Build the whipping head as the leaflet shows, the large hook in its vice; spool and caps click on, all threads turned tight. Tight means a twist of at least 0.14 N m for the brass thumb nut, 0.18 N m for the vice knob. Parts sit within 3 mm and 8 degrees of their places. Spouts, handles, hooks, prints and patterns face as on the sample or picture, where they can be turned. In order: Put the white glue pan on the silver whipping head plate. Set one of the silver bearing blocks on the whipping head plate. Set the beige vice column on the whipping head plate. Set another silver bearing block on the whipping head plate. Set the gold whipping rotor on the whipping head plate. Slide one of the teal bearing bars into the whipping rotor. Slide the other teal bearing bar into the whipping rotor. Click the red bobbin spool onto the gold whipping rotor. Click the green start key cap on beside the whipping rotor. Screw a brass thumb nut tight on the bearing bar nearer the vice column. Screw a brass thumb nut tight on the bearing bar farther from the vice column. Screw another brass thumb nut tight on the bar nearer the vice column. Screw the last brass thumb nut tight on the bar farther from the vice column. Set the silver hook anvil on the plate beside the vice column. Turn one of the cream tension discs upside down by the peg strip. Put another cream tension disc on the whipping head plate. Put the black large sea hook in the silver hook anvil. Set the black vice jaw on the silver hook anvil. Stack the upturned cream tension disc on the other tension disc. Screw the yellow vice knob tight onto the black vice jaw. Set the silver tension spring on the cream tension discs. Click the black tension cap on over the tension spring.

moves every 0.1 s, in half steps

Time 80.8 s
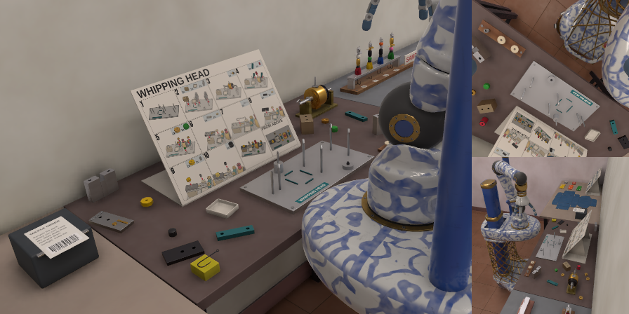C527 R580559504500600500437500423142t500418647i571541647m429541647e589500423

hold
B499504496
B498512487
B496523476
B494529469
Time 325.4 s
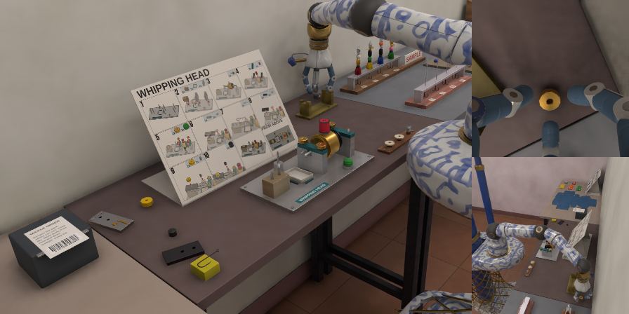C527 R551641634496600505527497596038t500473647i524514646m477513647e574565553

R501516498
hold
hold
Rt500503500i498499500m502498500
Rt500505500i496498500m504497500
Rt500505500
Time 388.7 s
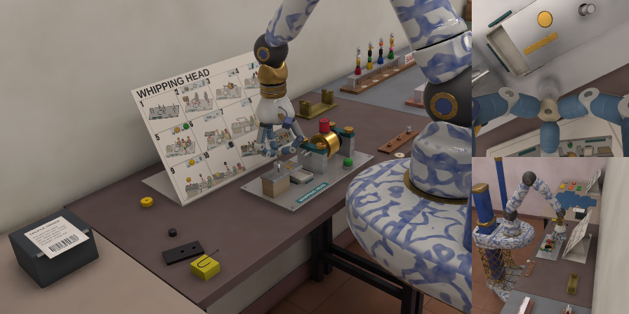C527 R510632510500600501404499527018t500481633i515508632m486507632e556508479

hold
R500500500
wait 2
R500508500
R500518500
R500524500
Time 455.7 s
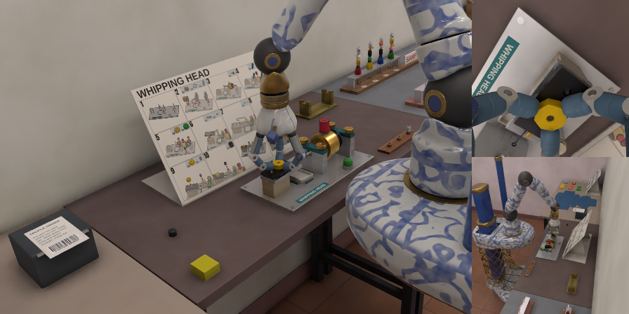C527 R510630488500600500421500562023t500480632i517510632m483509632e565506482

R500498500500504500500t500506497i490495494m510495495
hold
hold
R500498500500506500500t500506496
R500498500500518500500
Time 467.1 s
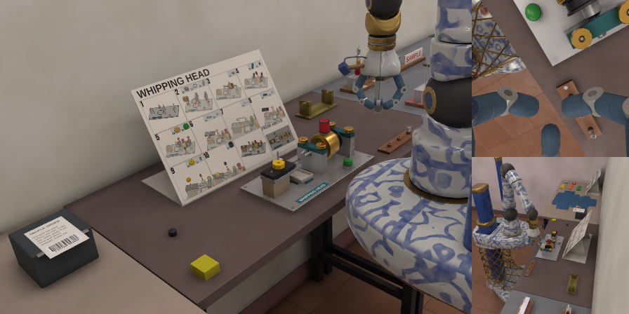C527 R574613521499600499528501596023t500480633i517510632m483510632e585497461

R581502583501516496500
R576508584502516499500
R574518583502516499500
R570542576501516498500e524530586
R561564565501514498500
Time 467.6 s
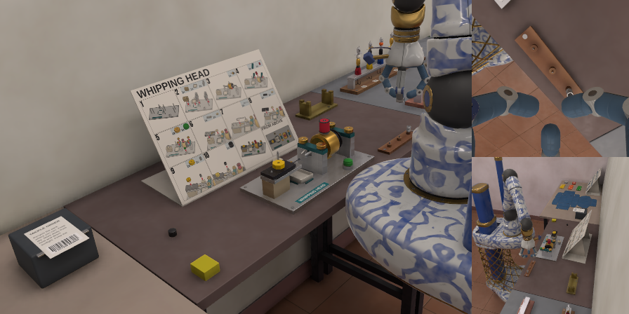C527 R593617541499600499542501591023t500480633i517510632m483510632e589502480

R541576547502514499500
R524578527502512499500
R511566513501508498500
R505548505501506498500
R499524502
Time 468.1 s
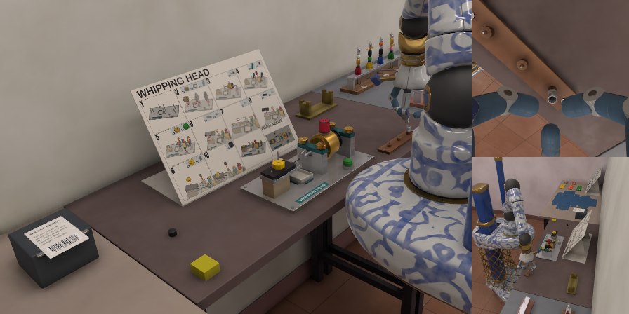C527 R599634548500600499550501587023t500480633i517510632m483510632e592510495

R500508500
hold
hold
R502514501
R503528503
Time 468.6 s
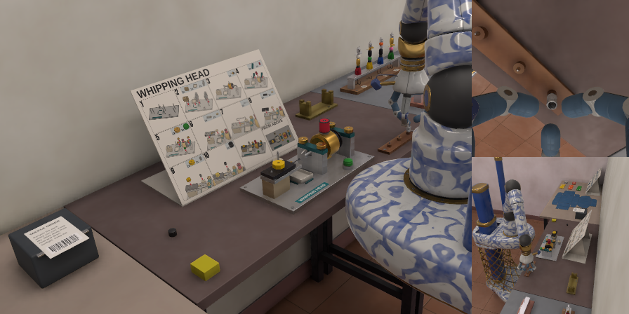C527 R600637548500600500550500586023t500480633i517510632m483510632e592511497

R503534503
R502528501
R501516498
hold
hold
Rt500503500i498499500m502499500
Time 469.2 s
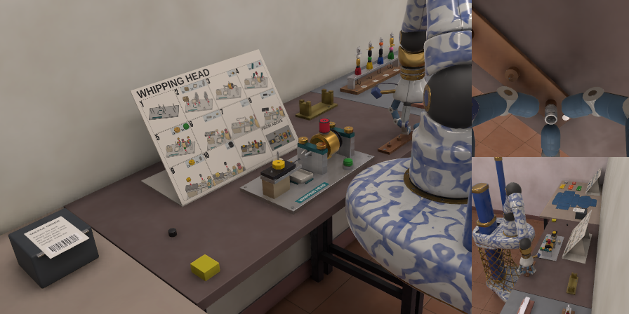C527 R600642549500600500550500586023t500480633i517510632m483510632e593514501

Rt500506500i496498501m504498501
Ri496498500
Rt500505500i496497500m504497500
Rt500504500i495497500m505497500
Rt500504500m505497500
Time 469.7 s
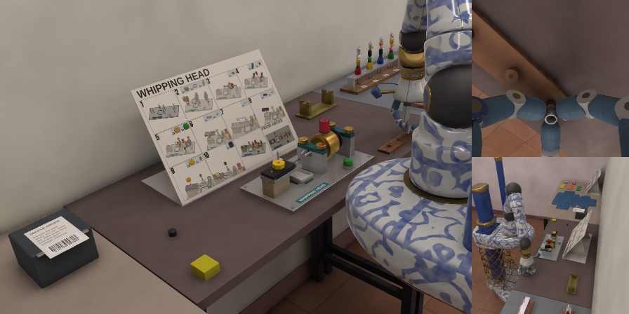C527 R600642549500600500550500586010t500487633i512507633m488507633e593514501

Rt500504500i495497500m505497500
Rt500501499i498499498m502499498
Rt500502497i495497496m504497496
Rt500503497i495497495m504497495
hold
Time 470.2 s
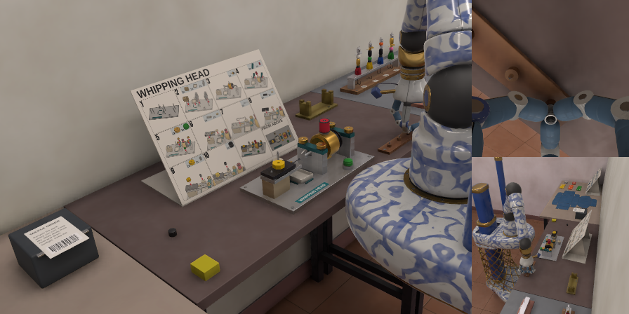C527 R600642549500600500550500586007t500489632i510506633m490505632e593514501

Ri496498497m504498497
hold
hold
R500488500
R500474500
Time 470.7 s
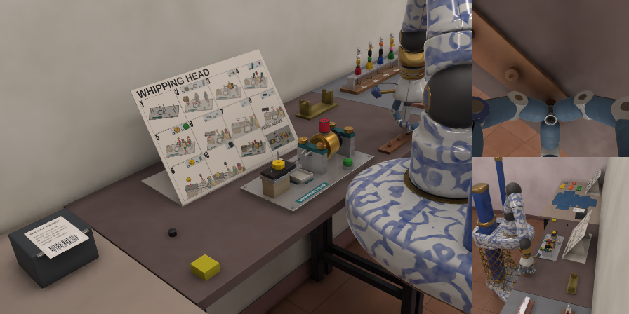C527 R600641549500600500550500586007t500489632i510506632m490505632e593513500

R500456500500502500500
R500442500500504500500
R494424498500504500500
R487412494500506500500
R469410485500506500500
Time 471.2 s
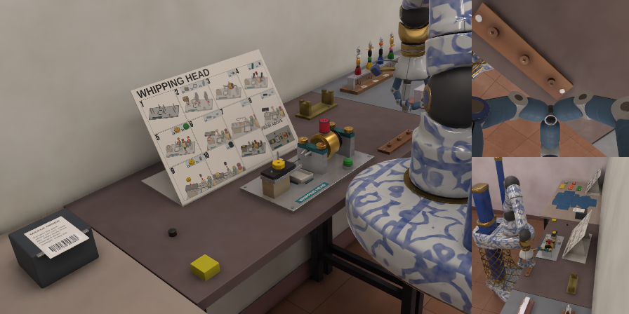C527 R599625548500600500553500585007t500489632i510506632m490505632e591506489

R448416477500506500500
R428436468498506499500
R413460463498506499500
R405480459498506501500
R402492458499506502500i496497497m504499498
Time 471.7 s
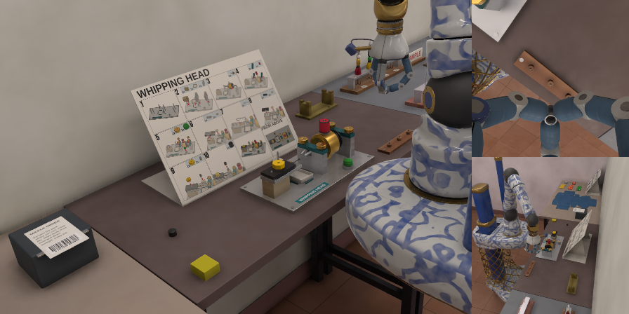C527 R580610540500600500558500582007t500489632i510506632m490505632e585500474

R400500458499506502500
R400500458500506500500
R400500458500506500500
R400500456499506502500
R400500456498506501500
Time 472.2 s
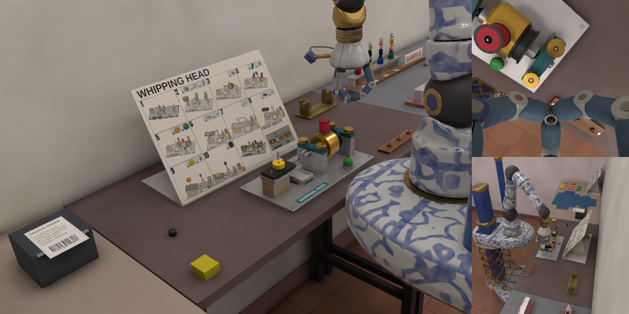C527 R554610529501600500562499578007t500489632i510506632m491506632e580498468

R400500458498508501500
R400500458499508502500
R400502458499506502500
R402506458499506502500
R404514459499506502500
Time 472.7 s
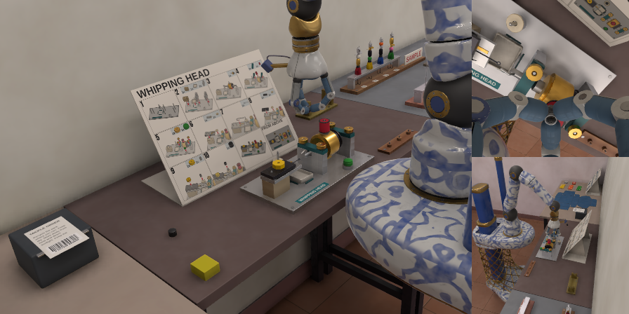C527 R528611517501600500567500574007t500489632i510506632m491506632e573500469

R413528463499506502500e463516527
R426544469499506502500
R448556479m503498498
R470556488501502502500
R487546494501502502500
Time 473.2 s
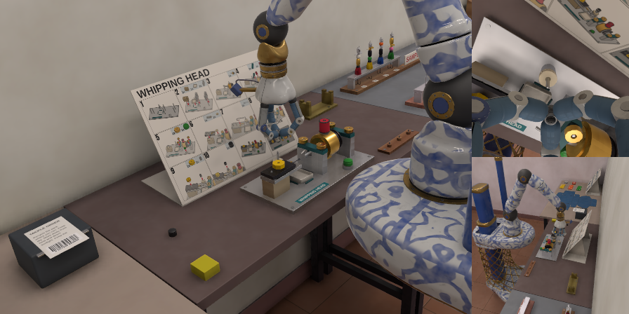C527 R511622510501600500570500572007t500489632i510506632m490506632e562505477

R497532497499502502500
R501518498500502500500
hold
hold
hold
R500502500
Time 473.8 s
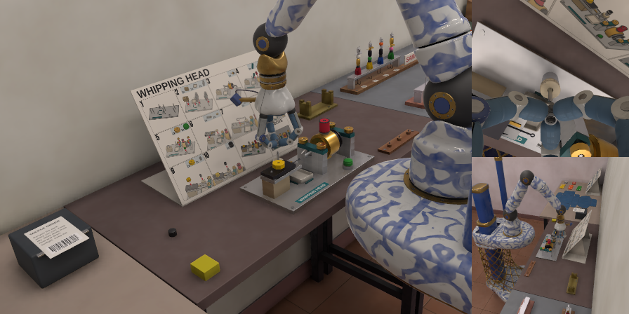C527 R511627509500600500571500570007t500489632i510506632m490506632e560506479

R500504500
R500508500
R501510498
R501510498
R500508500
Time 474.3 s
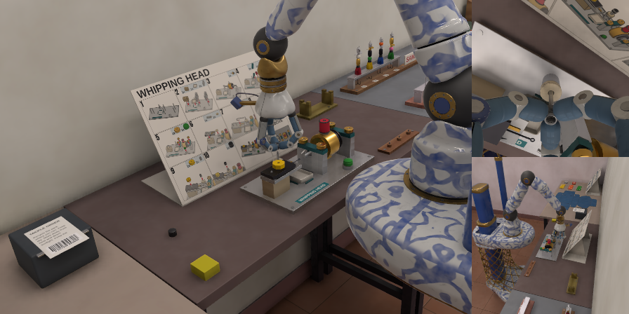C527 R511629509500600500571500570007t500489632i510506632m490506632e559507479

R500508500
R500508500
R500510500
R500510500
R500508500
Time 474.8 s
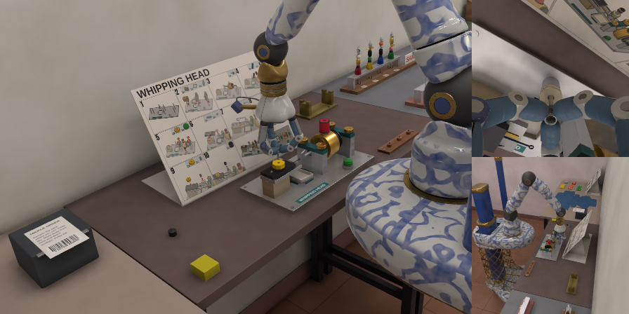C527 R511631509500600500571500570007t500489632i510506632m490506632e558508480

hold
hold
hold
R500508500
R500518500
R500520500
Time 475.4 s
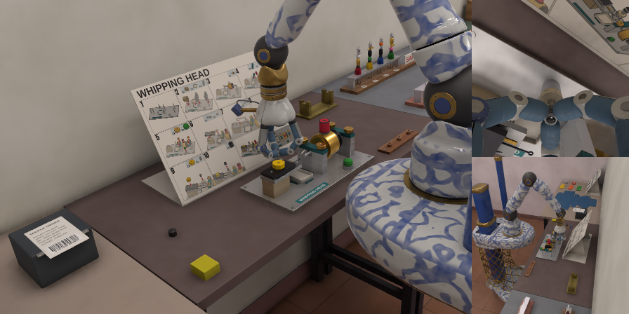C527 R511634509500600500571500570007t500489632i510506632m490506632e556509481

R500516500
hold
hold
hold
Rt500502499i498499499m501499500
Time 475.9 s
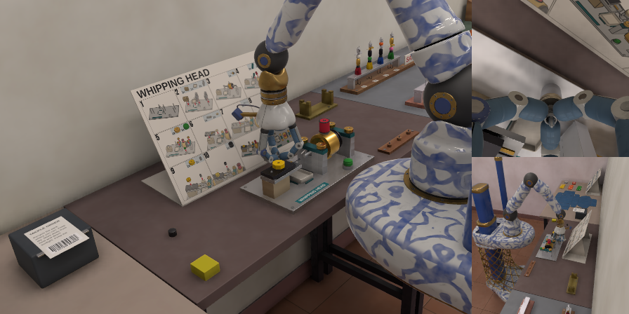C527 R511636509500600500571500570007t500489632i510506632m490506632e555510482

Rt500499500i499500500m501500500
Ri501500500m499500500
Rt500498500i502501500m499501500
Rt500498499m498501499
Rt500497499i502501499m497502499
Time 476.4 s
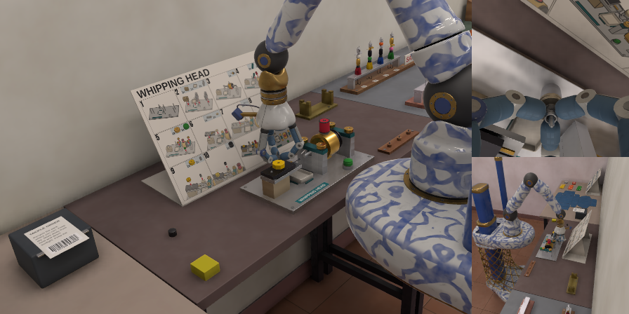C527 R511636509500600500571500570012t500486632i513507633m488507632e555510482

Rt500495500i504502500m495503500
Ri504502500
Rt500497501
Ri501501500
hold
hold
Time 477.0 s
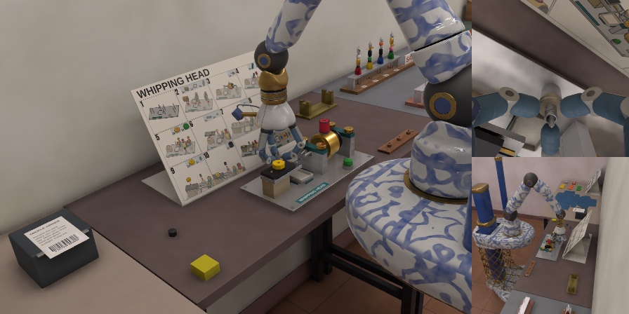C527 R511636509500600500571500570021t500481633i516509633m484509633e555510482

R500484500
R500466500
R502446501
R502438501
R500440500
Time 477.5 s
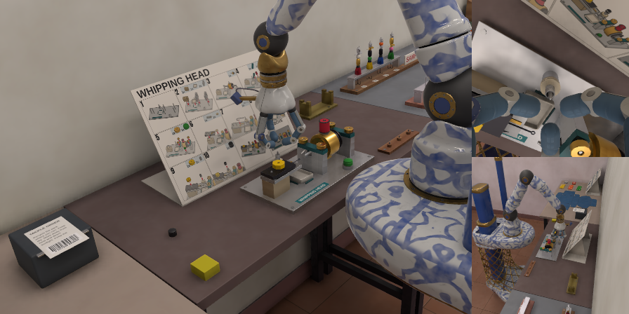C527 R511624509500600500571500570021t500481633i516509633m484509633e560506478

R500454500
R500474500
R500490500
hold
hold
Rt500497502i502502502m498501502
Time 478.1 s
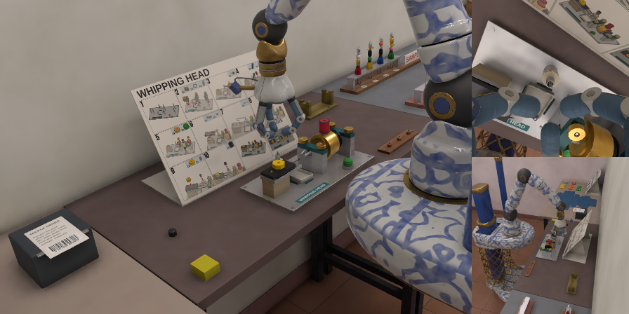C527 R511619509500600500571500570021t500481633i516509633m484509633e563504475

Rt500484511i514508511m486508511
Rt500464516i534520517m466519517
Rt500447511i547527511m453527511
Rt500455502i541523502m459524502
Rt500473497i524514497m476514497
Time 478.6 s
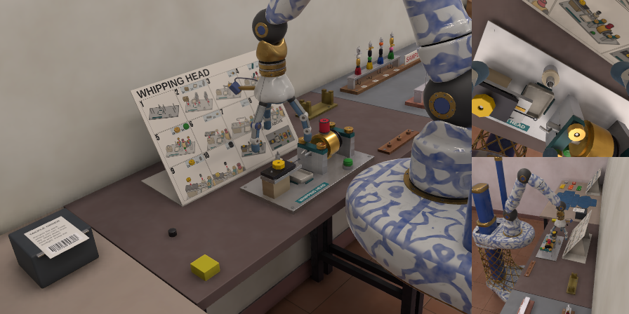C527 R511619509500600500571500570135t500424648i565538648m434538648e563504475

hold
hold
hold
R487496488t500510500i495497500m504498500
R470492473t500514500i490494500m509495500
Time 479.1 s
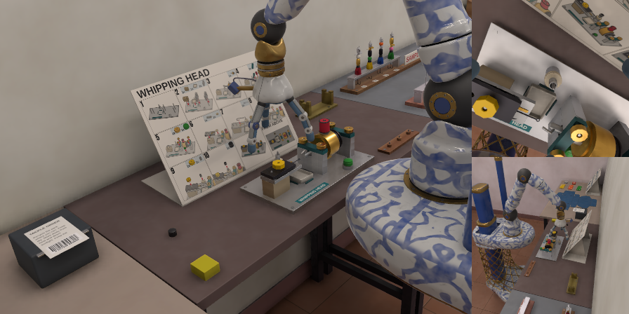C527 R509619508500600500571500570139t500424647i567539647m432539647e563504475

R450494455t500512500i490494500m510495500
R438498441t500507499i491495499m509495499
R426504432t500505500i491495499m509495499
R419506426t500504500i490494500m509495500e457516496
R416506423t500505500i489494500m510494500
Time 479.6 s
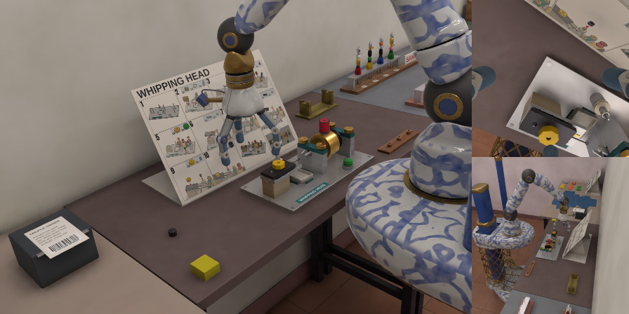C527 R491619491501600500571499570107t500436647i552530647m447531647e554506472

R416506423t500506500i489494500m510494500
R416508423499500502500t500507500i490494500m510494500
R418508423t500508500i490494500m510494500
R416508423t500508500i490494500m510494500
R417510425t500509500i490494500m510494500
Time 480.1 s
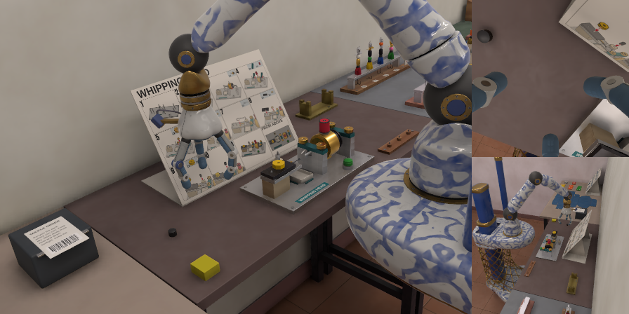C527 R469622471501600500571499570075t500448646i536521647m462522647e539514468

R417518425t500508500i490494500m510494500
R422528429t500511500i490494500m511494500
R436546441t500512500i490494500m511494500
R454556458t500512500i496497500m510494500
R473554478t500512500i495497500m505497500e468536497
